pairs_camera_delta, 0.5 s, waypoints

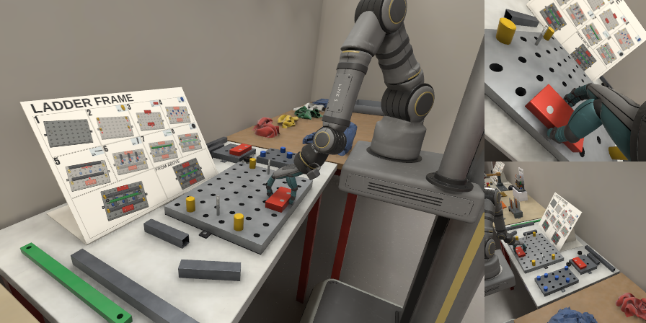R 112 104 753, -3 93 38, -86 -22 46, 46, tips 14 9 104, 20 68 105, 6 68 105. Base. Camera 388, 3 -93 -37

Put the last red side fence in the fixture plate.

position x=+1 y=+1 z=+1 rotation rx=+0.1 ry=+0.0 rz=-0.1 grip=+13 thumb thumb_x=-1 thumb_y=-6 thumb_z=+0 index index_x=+0 index_y=+7 index_z=+0 middle middle_x=+0 middle_y=+7 middle_z=+0 | base forward=+0 left=+0 turn_left=+0.0
